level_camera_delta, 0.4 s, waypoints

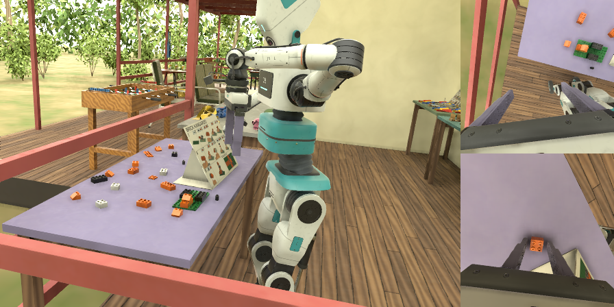R 29 599 2123, -10 99 -7, 53 0 -85, 52. L 27 292 1164, 0 100 0, -17 0 99, 128. Base. Camera 618, 2 26 96, 100 -7 0

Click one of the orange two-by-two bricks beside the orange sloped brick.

R500500500500500500460 L500500500 B500500500
